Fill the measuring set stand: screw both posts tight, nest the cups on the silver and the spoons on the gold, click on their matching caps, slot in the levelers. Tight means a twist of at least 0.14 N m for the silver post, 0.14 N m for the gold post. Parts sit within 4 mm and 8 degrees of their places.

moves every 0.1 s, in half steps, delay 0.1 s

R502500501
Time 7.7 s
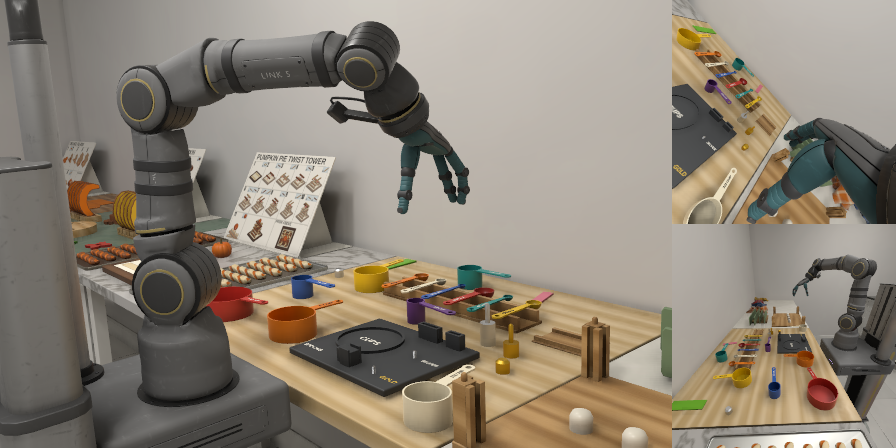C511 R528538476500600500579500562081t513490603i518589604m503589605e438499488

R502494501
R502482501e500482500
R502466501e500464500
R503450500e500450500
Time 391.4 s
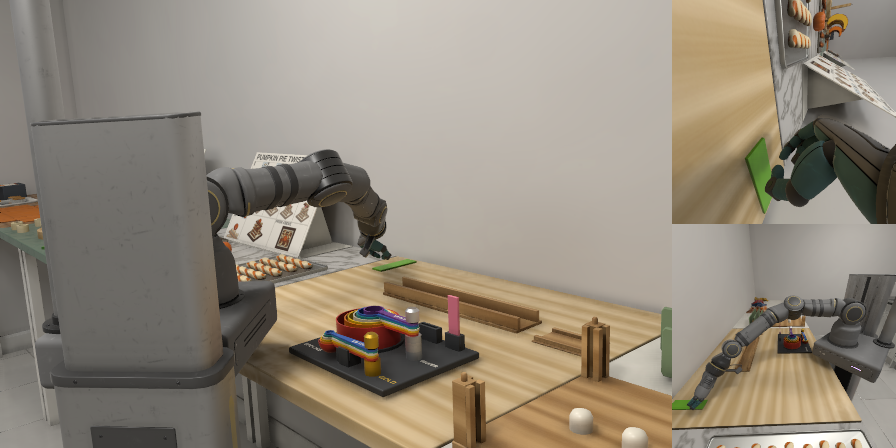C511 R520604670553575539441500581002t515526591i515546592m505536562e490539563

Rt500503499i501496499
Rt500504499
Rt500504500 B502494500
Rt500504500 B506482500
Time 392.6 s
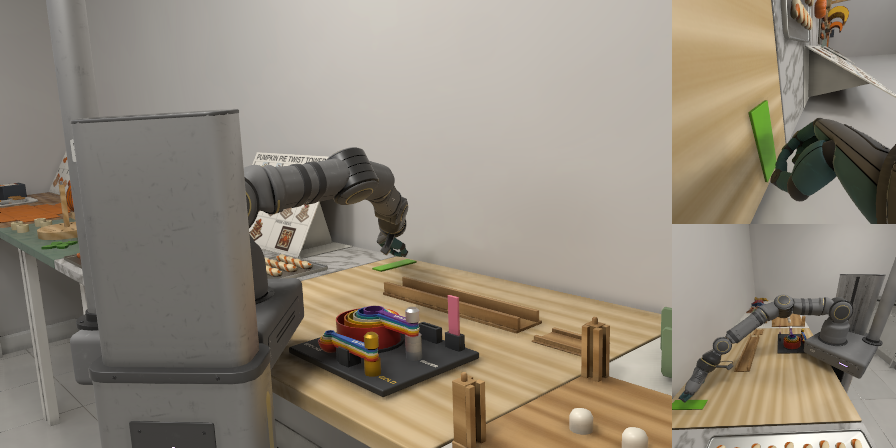C511 R533604672553575539441500581000t514534590i516542591m505537559e502539565

hold
Rt502511494m500500497
hold
Rm500500498
Rm500500498
hold
Rm500501498
R496500505498500503500t501508495i501493495m500501499
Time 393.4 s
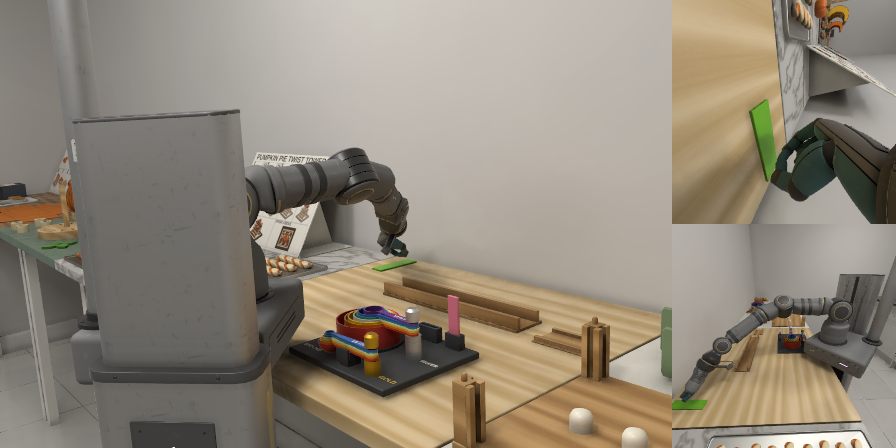C511 R533604672553575539441500581000t515534590i516542591m505537554e502539565

R490502513491500511500t499497499i499505499m500500503
R487506520489500517500t498483501i497520501m500500505
R484508521488502519500t497478502i496526501m500498507
R488508516490502513500t498481501m500499506
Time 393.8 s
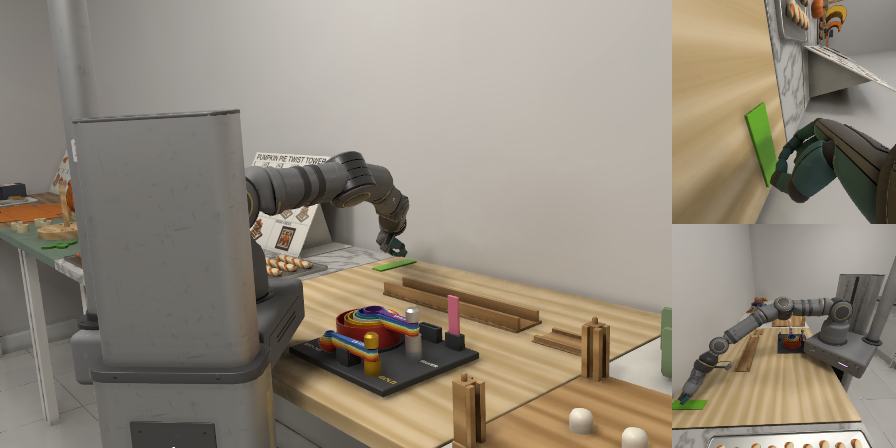C511 R531605675548581535441500581007t513526591i515553592m505537557e499543569

R493504509494500508500t499488500
R498502503498500503500t500495499m500501502
Rt501498499
R500498500
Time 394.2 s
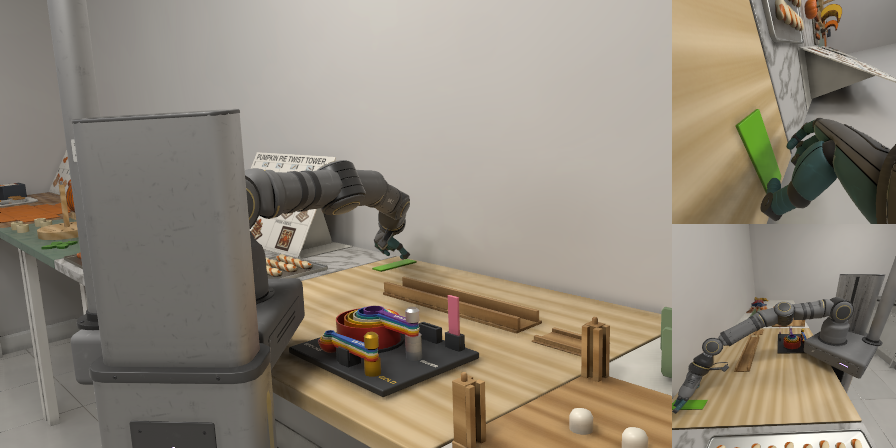C511 R529606676544584532442500581029t512511591i513568592m505536562e496545572

hold
R500504500
R497514500500498500500
R497522500500496500500
R499526502
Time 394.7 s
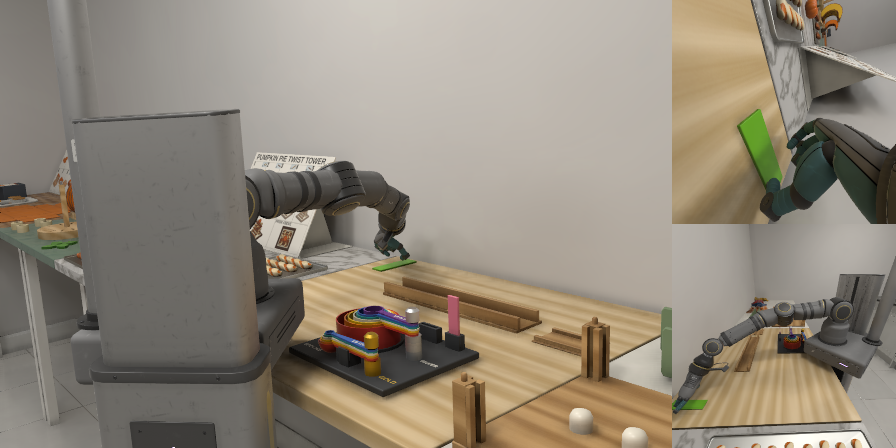C511 R529608676544584532441500581030t513510591i513569592m505537562e496547572

R500524500
R500520500
R500512500
hold
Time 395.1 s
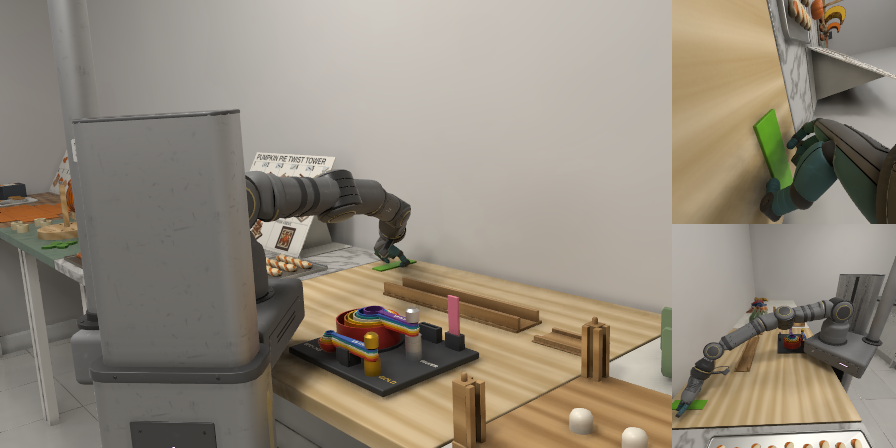C511 R529611676544584533440500580030t513511591i513569591m505537562e494550573

R500508500500500500500t500499500
Rt501505500i501495500
hold
hold
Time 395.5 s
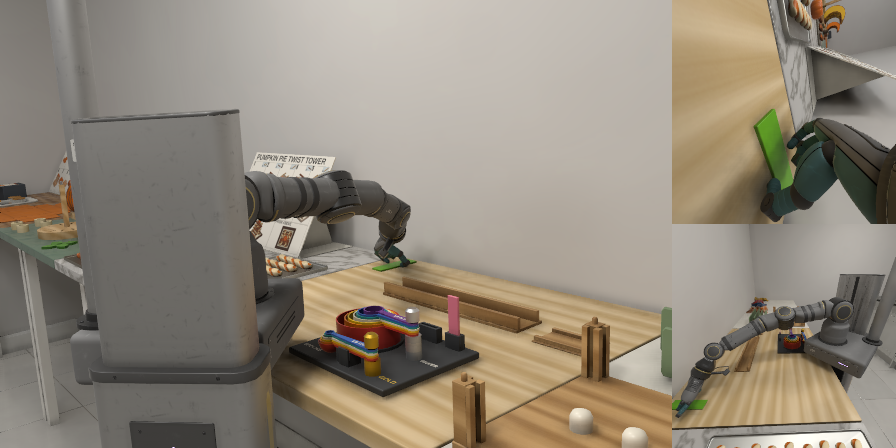C511 R529611676544584533441500580028t512512591i513568591m505537562e494550573

Rt502504500i501495500
hold
Ri500495500
hold
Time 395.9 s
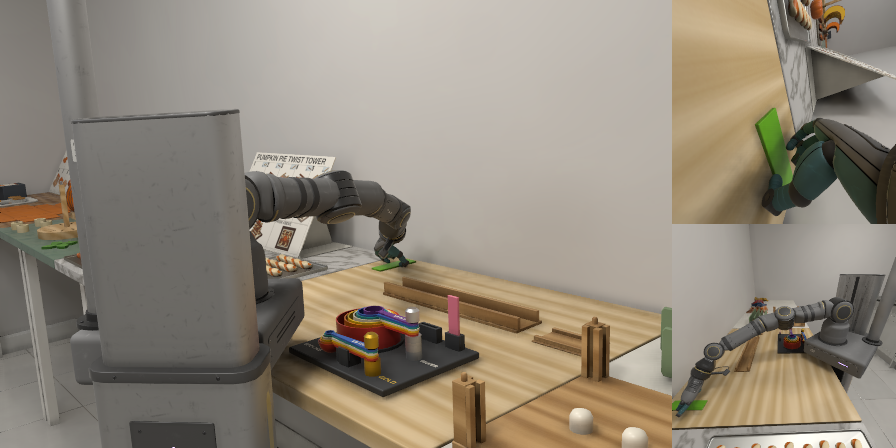C511 R529611676544584533440499580023t512516590i513565591m505537562e494550573

Rt501502500i500495500
hold
Rt501502500
Rt501500500i500498500
Rt501508498i501491497m500500498
R500504497t502515496i503484494m500500497
R500496497t502517495i503483493
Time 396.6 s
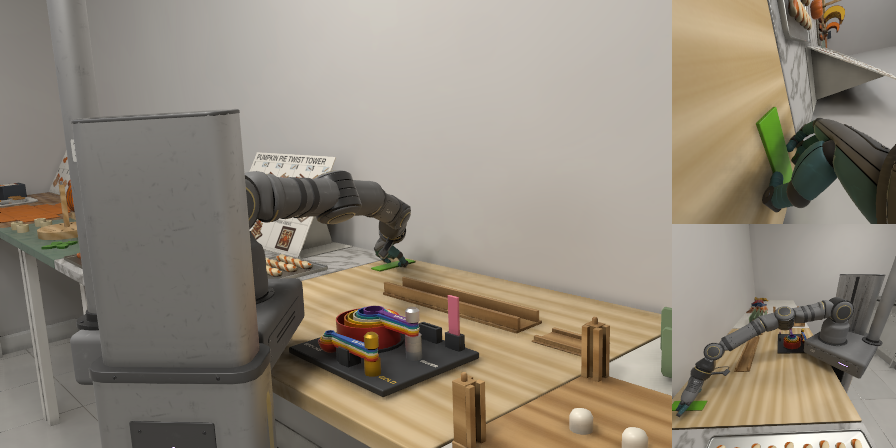C511 R529611676544584533440499580019t513518590i514562590m505537560e494550573

R500482500t502518494i503481493m500500497
R500466500t503519493
R500454500t502516494i503485494m500500497
R501450498t501511496i502489496
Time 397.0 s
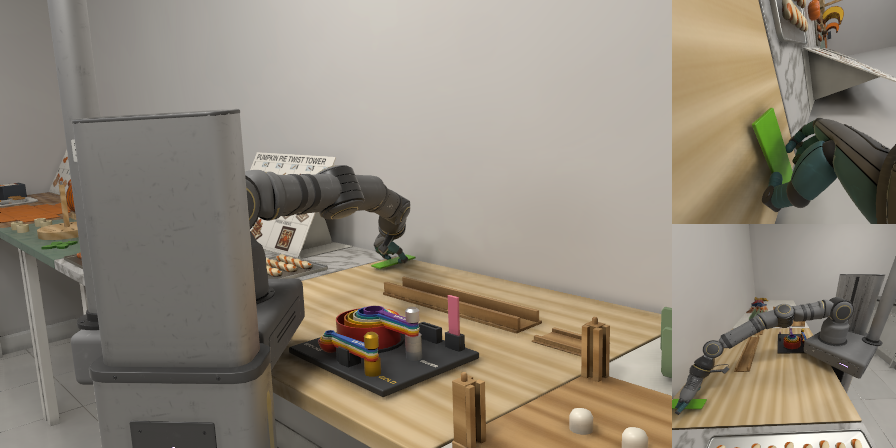C511 R529607676544584533440500580019t514517591i514561591m505537557e496545572

R500456500t500509497i501492497m500500497
hold
Rt501506499i501495499m500500498
Rt500494502i499502503m500500505
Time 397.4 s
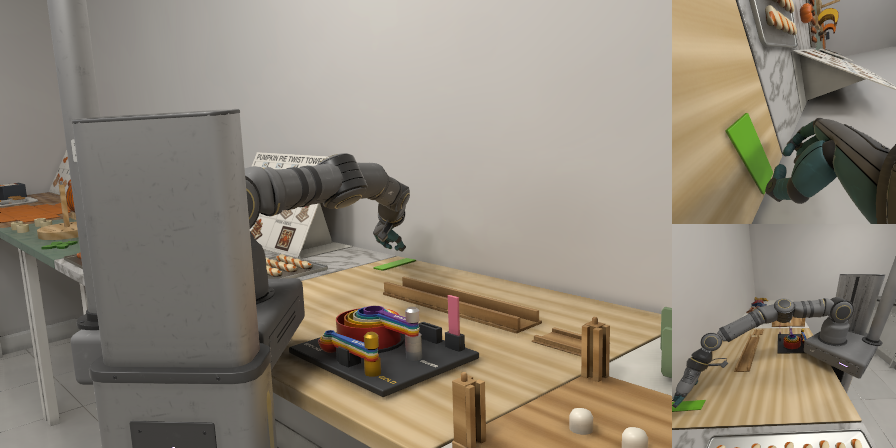C511 R529601676544584533440500580005t514527588i515552588m505537554e497542571

Rt501498502i500499503m500500508
Rt501499502i500498503
hold
Rt500503500i500495500
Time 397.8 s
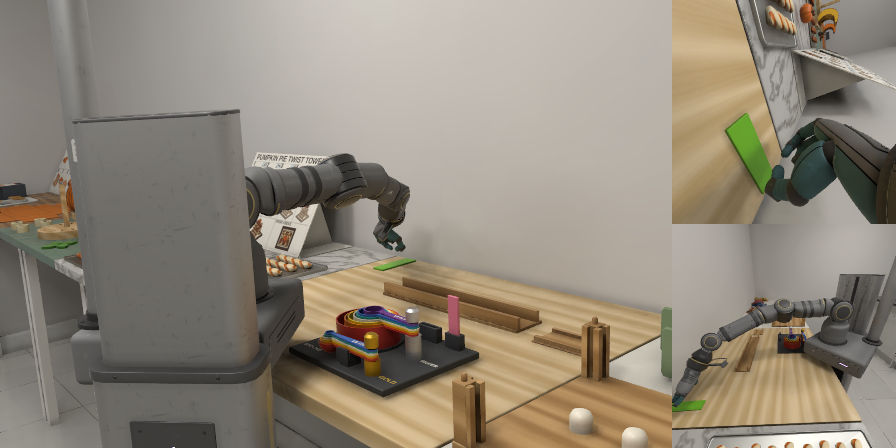C511 R529601676544584533440500580005t515526590i515550592m505537562e497542571

Rt499504500i500495500
Rt500505500i501495500
Rt500504500i501495500
Rt500501500i500500499
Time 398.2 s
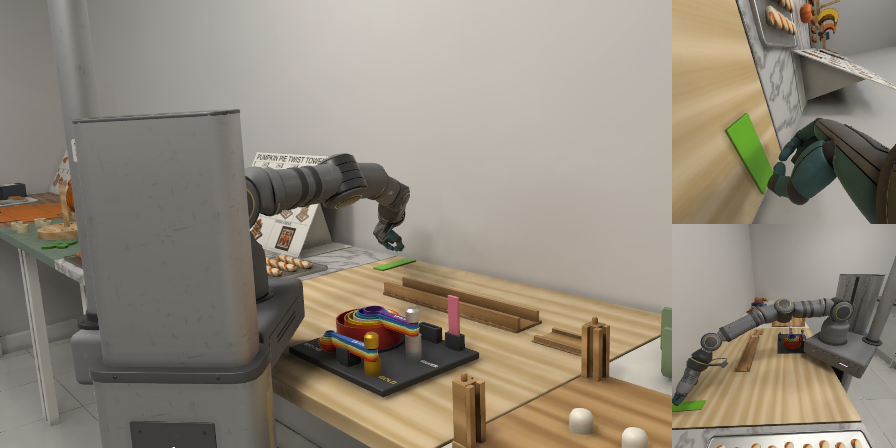C511 R529601676544584533440500580000t515530590i516544592m505537562e497542571

Rt500493500i499511500
Rt499487500i498517500
Rt498484501i497519500
Rt498486501i498515500
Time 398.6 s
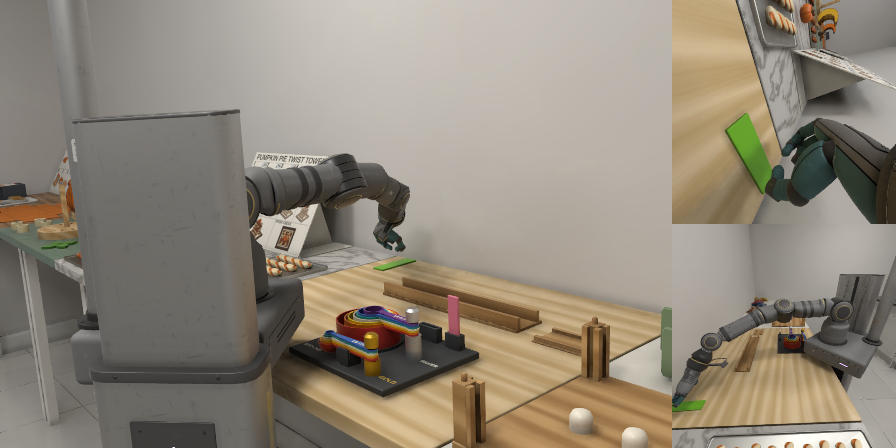C511 R529601676544584533440500580016t514519591i514559592m505537562e497542571

Rt499491500
hold
hold
hold
hold
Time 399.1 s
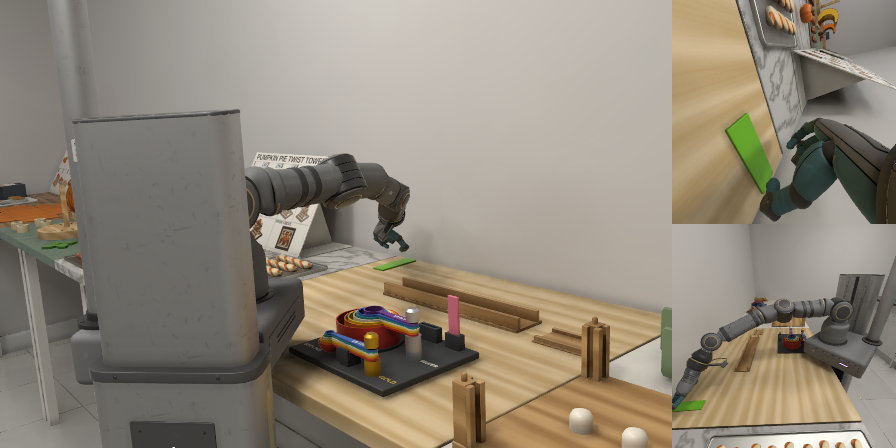C511 R529601676544584533440500580030t513510591i513568592m505537562e497542571

R502506504500494500500
R502518507500490500500
R502532507500488500500
R502538504
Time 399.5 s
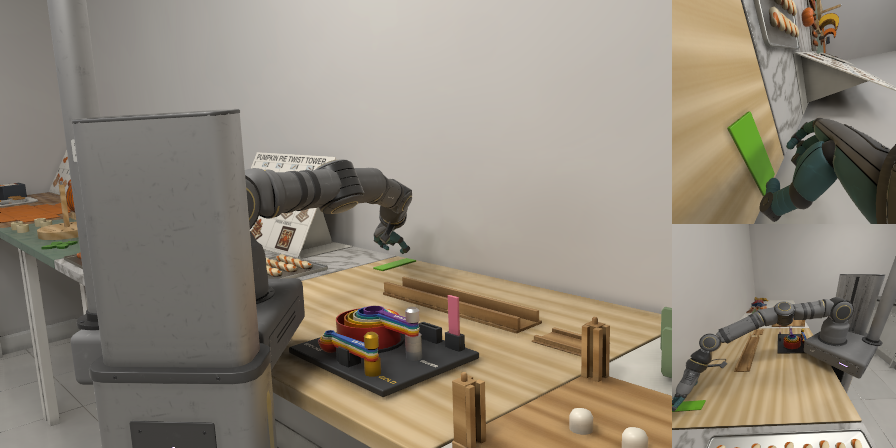C511 R529604677542584535436500577030t513510591i513568592m505537562e494547574

R503538502
R502532501
R500524500
R500516500e472520516
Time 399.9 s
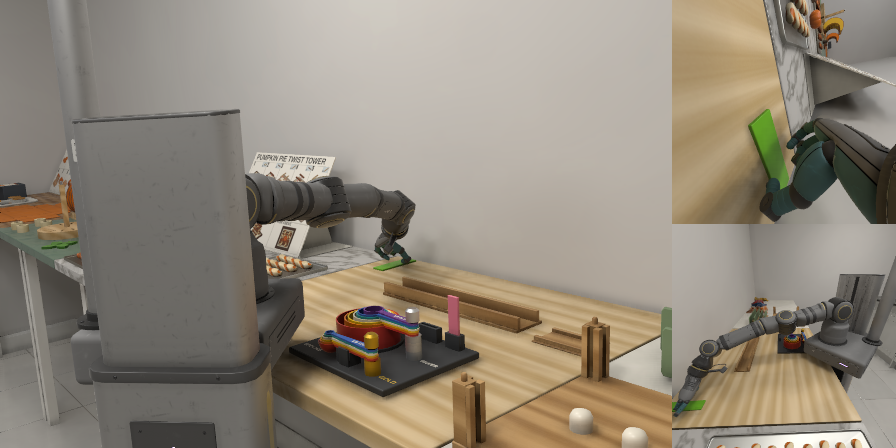C511 R530610677541584535435500576030t513510591i513568592m505537562e489553578

Re477514513
hold
hold
Rt500502500i500497500
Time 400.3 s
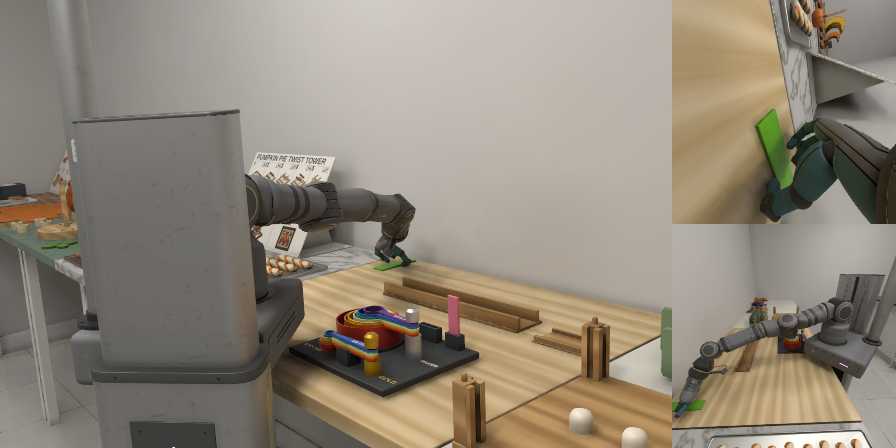C511 R530611677542584535436500576030t513510591i513568592m505537562e486555579

Rt501505500i501495500
Rt501506500
Ri501495500
Ri501495500
Ri501495500
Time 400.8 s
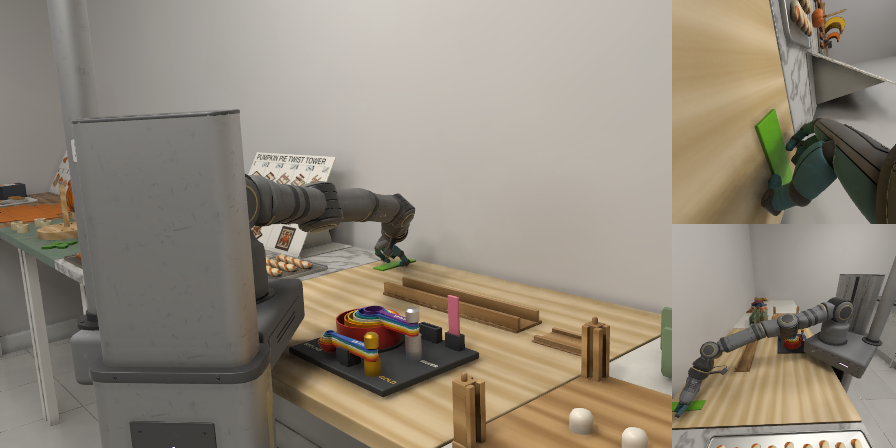C511 R529611677541584535436500576022t513516591i514563592m505537562e486555579

Rt501501500i501495500
R501502498t500498500i500499500
Rt500501499i500497499m500500499
Rt500502499m500500497
Rt501504499i501496499
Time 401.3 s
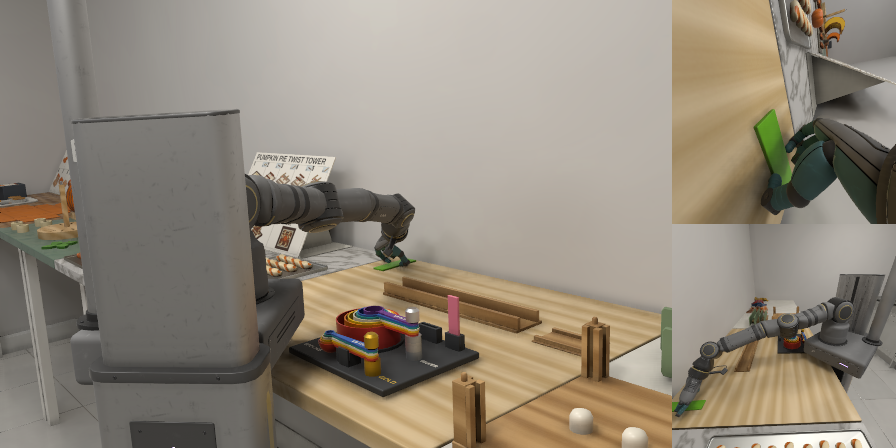C511 R529611677541584535435500576021t513515590i514560591m505537562e486555579

R498500499i501496499m500500497e525488484
R493500492t501504499i501495499m500500497e548476467
R485502483496498505500e556470460
R478502476493498509500t501505499i501494499m500500497e546472467
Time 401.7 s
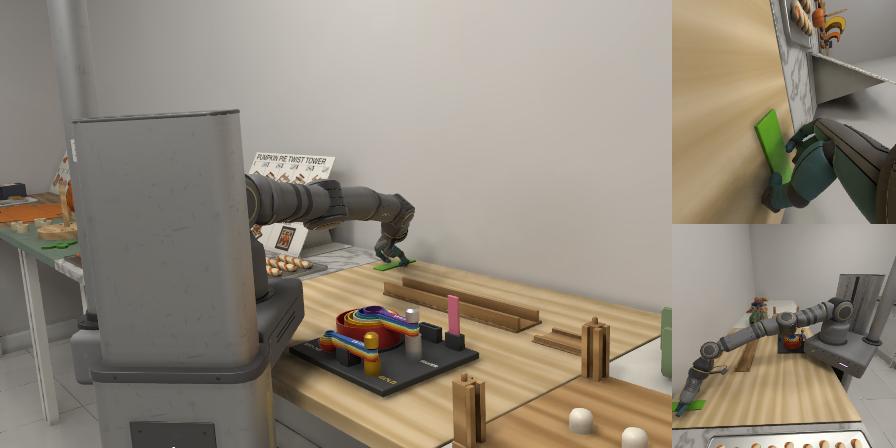C511 R529611677541584535436500576020t514517590i514561591m505537558e492551575

R470502470485500516500e531474473
R467502464481500521500
R461504459478500526500t500505499m500500498
R459504458476500527500
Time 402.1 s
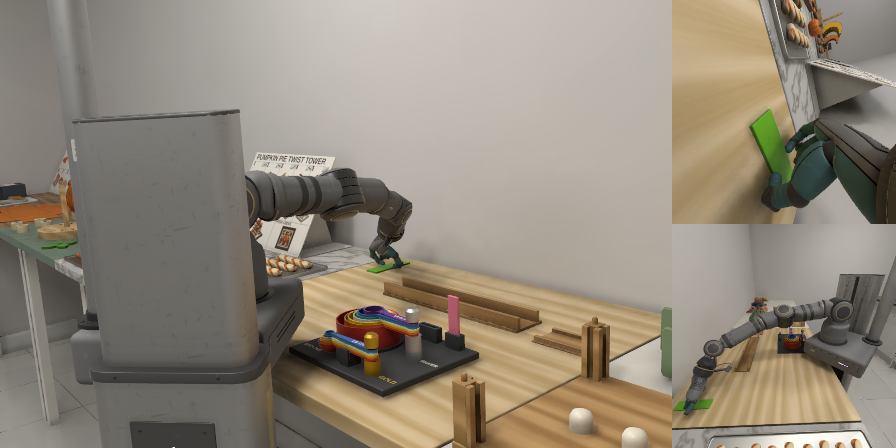C511 R523611671533590528435500576019t514517591i514560591m505537555e498547570

R456504456475500529500
R456504456475500529500m500501498
R457504457475498529500
R461504459476498527500
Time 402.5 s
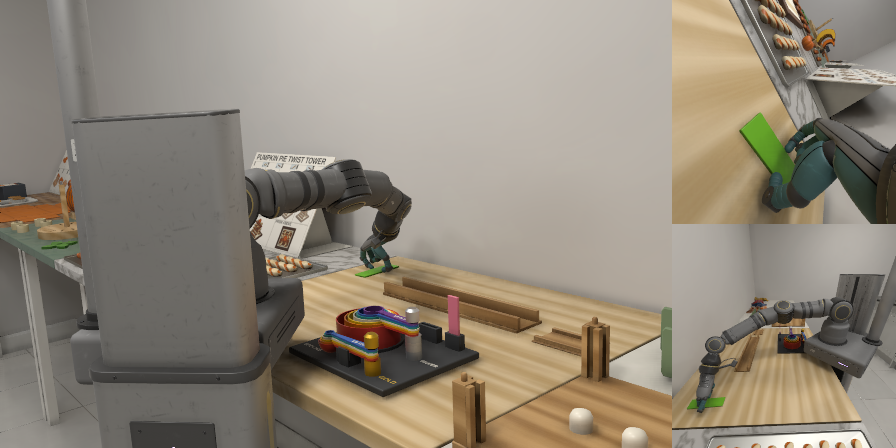C511 R515612663516598514435500576020t513517591i514561591m505538553e500544568

R464506465479500524500
R470506470483500519500
R476506476487500513500
R481506483
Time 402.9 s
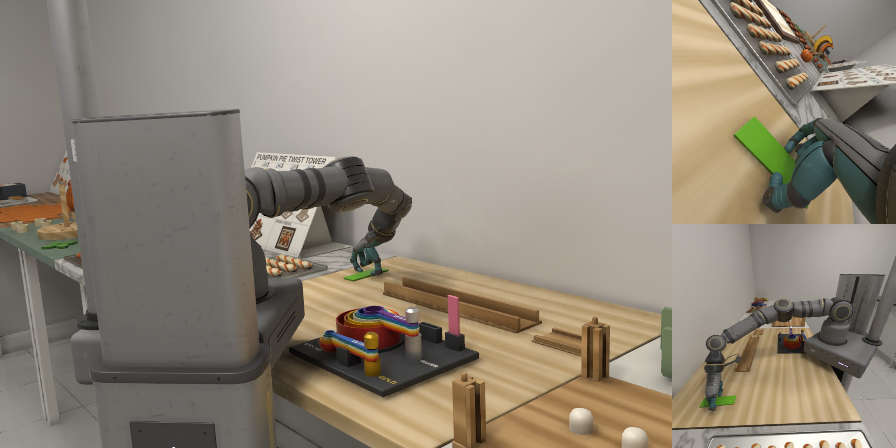C511 R509612656502600502435500576020t513517590i514561592m505538552e500543567

R487506487
hold
hold
hold
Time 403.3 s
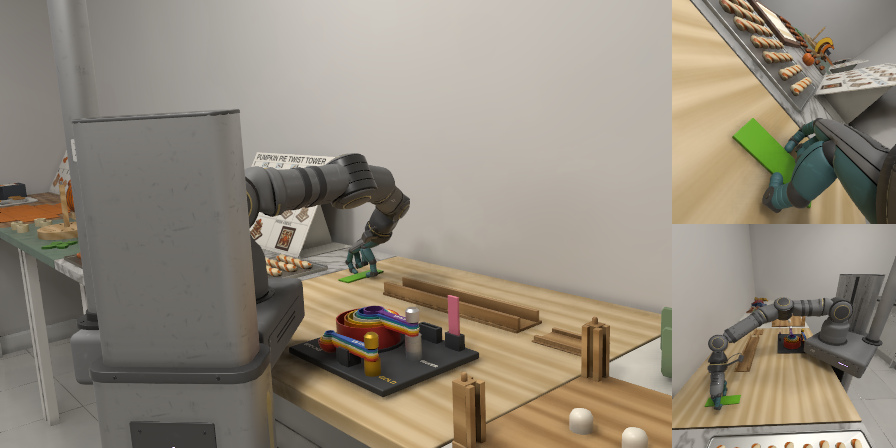C511 R507612654501600500435500576020t513517590i514561592m505538552e502541566

hold
Rt501502499i500496499
Rt499500500i500499500
Rt500499500i500501500
Rt500498500i500502500
Rt500497500i500503500
Rt499496501i499504501
Rt499493501i499508501m500499504
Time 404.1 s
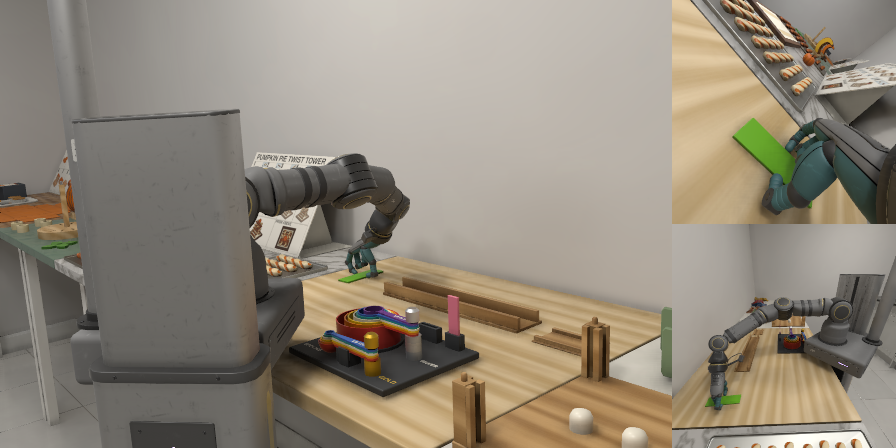C511 R507612654501600500435500576023t512515590i514562590m505538552e502542566

Ri499509501m500498506
Rt500494500i498509501m500499507
R500504500t501495500i499506501m500500505
R500506500500498500500m500500504
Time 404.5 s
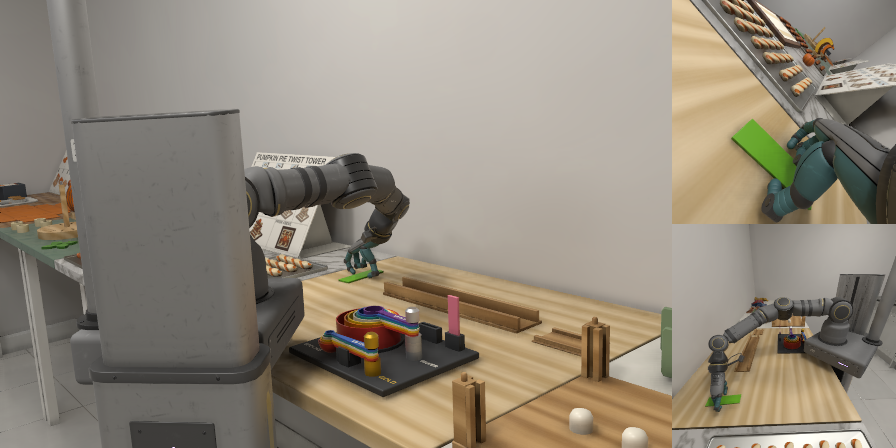C511 R506612654501600500435500576031t511510591i513570591m505536559e502541566

R498508499500494500500t501500500i500499500
Rt501504500i500495500m500500501
R498508499499496502500t501507499i501492499m500500497
R500508500
